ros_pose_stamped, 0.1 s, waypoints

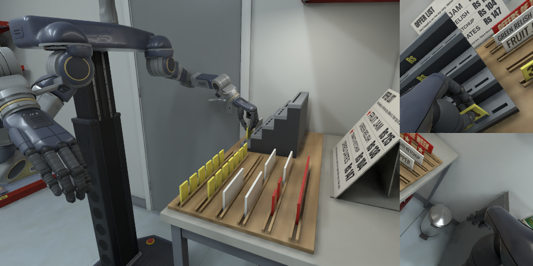R 320 -422 176, 0 0 -100, 100 0 0, 96, tips 15 -12 123, 21 106 124, 4 106 125, -13 107 122, -28 104 102. L 445 332 95, 12 -1 -99, -99 -1 -12, 2, tips 15 -38 124, 24 -54 125, 6 -55 125, -10 -42 56, -22 -42 51. Base. Camera 729 -638 378, -46 84 -29, 88 47 -3
right_pose: {position: {x: 0.3203, y: -0.4220, z: 0.1758}, orientation: {x: -0.707, y: -0.707, z: 0.000, w: 0.001}}
right_gripper: {position: 0.0960}
right_thumb: {thumb_x: 0.0150, thumb_y: -0.0120, thumb_z: 0.1231}
right_index: {index_x: 0.0211, index_y: 0.1057, index_z: 0.1242}
right_middle: {middle_x: 0.0040, middle_y: 0.1063, middle_z: 0.1253}
right_ring: {ring_x: -0.0125, ring_y: 0.1067, ring_z: 0.1216}
right_little: {little_x: -0.0281, little_y: 0.1044, little_z: 0.1022}
left_pose: {position: {x: 0.4446, y: 0.3319, z: 0.0955}, orientation: {x: -0.709, y: 0.702, z: -0.045, w: 0.037}}
left_gripper: {position: 0.0016}
left_thumb: {thumb_x: 0.0149, thumb_y: -0.0377, thumb_z: 0.1238}
left_index: {index_x: 0.0240, index_y: -0.0540, index_z: 0.1254}
left_middle: {middle_x: 0.0060, middle_y: -0.0545, middle_z: 0.1249}
left_ring: {ring_x: -0.0099, ring_y: -0.0424, ring_z: 0.0562}
left_little: {little_x: -0.0218, little_y: -0.0416, little_z: 0.0508}
base: {forward: 0.0000, left: 0.0000, turn_left: 0.000}

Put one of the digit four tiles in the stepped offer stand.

right_pose: {position: {x: 0.3203, y: -0.4217, z: 0.1759}, orientation: {x: -0.707, y: -0.707, z: 0.000, w: 0.001}}
left_pose: {position: {x: 0.4449, y: 0.3316, z: 0.0860}, orientation: {x: -0.709, y: 0.702, z: -0.045, w: 0.037}}
left_gripper: {position: 0.0000}
left_thumb: {thumb_x: 0.0164, thumb_y: -0.0490, thumb_z: 0.1199}
left_index: {index_x: 0.0227, index_y: -0.0490, index_z: 0.1236}
left_middle: {middle_x: 0.0057, middle_y: -0.0506, middle_z: 0.1230}
left_ring: {ring_x: -0.0104, ring_y: -0.0418, ring_z: 0.0568}
left_little: {little_x: -0.0213, little_y: -0.0412, little_z: 0.0510}
base: {forward: -0.0001, left: -0.0001, turn_left: 0.000}
